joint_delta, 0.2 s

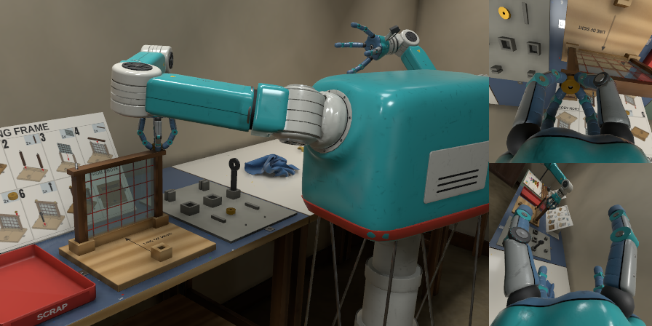R joints 49 50 7 81 -53 87 -139, 497 -288 451, 10 99 -7, 99 -10 7, 126, tips 0 -73 123, 72 0 123, 0 72 123, -72 0 123. L joints 76 73 -63 94 -84 94 -163, 486 367 227, 0 0 -100, -93 36 0, 21, tips 0 17 123, 17 0 123, 0 -17 123, -17 0 123. Torso joints 461. Base. Camera -737 916 599, 79 -53 -30, -55 -84 4

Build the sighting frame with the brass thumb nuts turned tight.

L501501499500501501550501t500502500i502500500m500498500r498500500
